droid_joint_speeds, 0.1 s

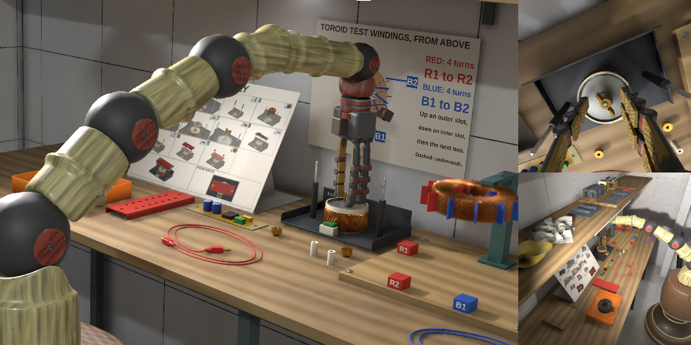R joints 2 51 7 40 0 82 -161, 836 -33 89, 0 0 -100, -36 -93 0, 50. Torso joints 31. Base. Camera -681 -995 585, 76 60 -25, 63 -77 6

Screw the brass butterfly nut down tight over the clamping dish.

[-0.02, 0.04, -0.02, -0.04, -0.05, 0.04, -0.12, 0.92, 0.000, 0.000, 0.000, 0.00]
